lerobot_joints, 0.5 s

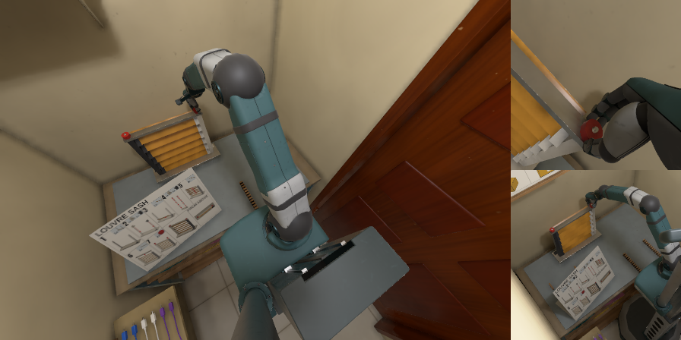R joints -5 34 86 22 -3, 718 65 1143, 1 -4 -100, 99 13 0, 22, tips 8 29 123, 21 65 125, 4 66 124. Torso joints 759. Base. Camera -1 140 1695, 45 -25 -86, -49 -87 0
{"j1.pos": -4.5, "j2.pos": 34.5, "j3.pos": 86.3, "j4.pos": 21.9, "j5.pos": -3.4, "grip.pos": 22, "thumb_x.pos": 7.9, "thumb_y.pos": 28.7, "thumb_z.pos": 123.5, "index_x.pos": 21.4, "index_y.pos": 64.6, "index_z.pos": 125.0, "middle_x.pos": 4.5, "middle_y.pos": 66.0, "middle_z.pos": 124.5, "t1.pos": 758.8, "forward.pos": 0.0, "left.pos": 0.0, "turn_left.pos": 0.0}

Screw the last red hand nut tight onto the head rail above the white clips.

{"j1.pos": -5.0, "j2.pos": 34.4, "j3.pos": 86.4, "j4.pos": 21.5, "j5.pos": -14.6, "grip.pos": 27, "thumb_x.pos": 7.5, "thumb_y.pos": 25.4, "thumb_z.pos": 123.3, "index_x.pos": 21.4, "index_y.pos": 68.2, "index_z.pos": 125.1, "middle_x.pos": 4.4, "middle_y.pos": 69.4, "middle_z.pos": 124.3, "t1.pos": 758.9, "forward.pos": 0.0, "left.pos": 0.0, "turn_left.pos": 0.0}
